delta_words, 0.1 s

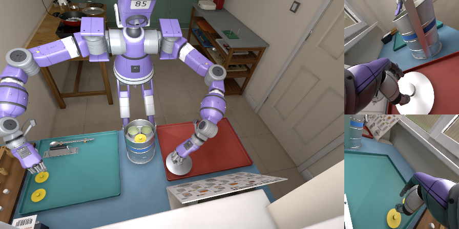R -492 779 361, 1 100 0, 72 0 -70, 12, tips 15 28 124, 16 66 125, 7 44 74, -10 41 66. L 127 807 458, 0 100 0, 86 0 51, 52, tips 15 -14 124, 24 -81 125, 6 -80 125, -10 -40 67. Base. Camera 879, 7 73 68, 99 -10 0

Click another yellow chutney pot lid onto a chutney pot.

R left 31 down 23 near 8 cw 4 open 1t500500500i500500500m499499500r500500500 L right 0 tipaway 0 open 1t500500500i501501500m500500500r500500500
